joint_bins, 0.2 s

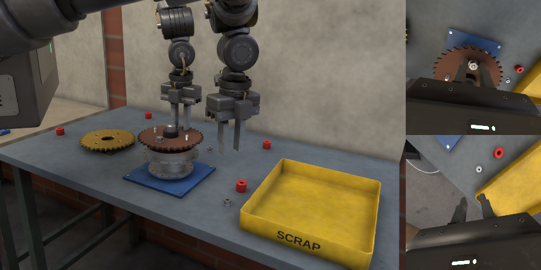R joints 108 22 -113 106 -70 12 67, 508 -168 182, 0 0 -100, 97 26 0, 30. L joints 113 9 -128 113 -51 8 -124, 460 107 142, 0 0 -100, 73 -68 0, 26. Torso joints 755. Base. Camera 246 -795 471, 28 89 -36, 96 -29 3

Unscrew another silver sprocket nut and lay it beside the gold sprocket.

128 128 128 128 128 128 128 70 128 128 128 128 128 128 119 0 128 128 128 128
